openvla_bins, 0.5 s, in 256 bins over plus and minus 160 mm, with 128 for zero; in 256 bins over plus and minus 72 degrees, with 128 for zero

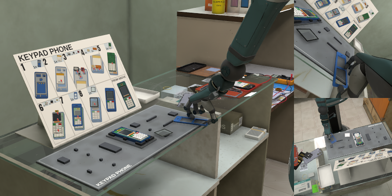R 179 82 1349, 4 93 36, -70 -23 67, 32, tips 8 13 109, 16 76 108, 6 44 64. Camera 534, -1 -94 -33

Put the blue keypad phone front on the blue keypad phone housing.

119 131 121 113 154 163 40 127 129 127 128 127 128 128 128 128
